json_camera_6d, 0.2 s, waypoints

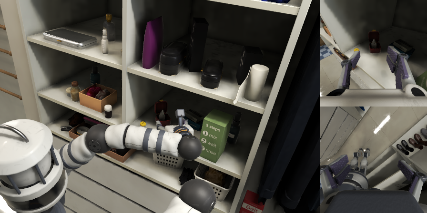R 53 368 616, -8 85 53, 29 53 -80, 120. L 36 62 947, -20 -23 95, 98 -4 20, 72. Camera 1786, 8 -85 -53
{"right": {"position": [0.053, 0.368, 0.616], "rotation": [0.955, -0.089, 0.283, 0.286, 0.526, -0.801], "gripper": 0.120}, "left": {"position": [0.036, 0.062, 0.947], "rotation": [0.008, -0.972, -0.233, 0.979, -0.040, 0.198], "gripper": 0.072}}

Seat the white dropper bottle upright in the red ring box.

{"done": true}
